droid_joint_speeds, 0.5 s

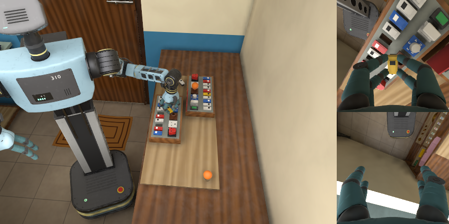R joints 127 44 -101 115 -60 93 159, 379 -130 427, 0 0 -100, 0 100 0, 112, tips 19 -66 131, 19 66 131, -19 66 131, -19 -66 131. L joints -47 6 67 124 -131 104 60, 75 502 122, -1 -8 -100, -26 96 -8, 15, tips 19 15 129, 19 -16 131, -19 -16 131, -19 15 130. Torso joints 806. Base. Camera 926 226 1132, -62 20 -76, 30 95 0

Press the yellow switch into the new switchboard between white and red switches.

[0.00, 0.00, 0.00, 0.00, 0.00, 0.00, 0.00, 0.00, 0.000, 0.000, 0.000, 0.000, 0.000, 0.000, 0.000, 0.000, 0.000, 0.000, 0.000, 0.000, 0.05, -0.45, 0.10, 0.03, -0.08, -0.22, 0.91, 1.00, 0.000, 0.000, 0.000, 0.000, 0.002, -0.002, 0.000, 0.000, -0.002, 0.000, -0.001, -0.002, 0.000, 0.000, 0.000, 0.000]
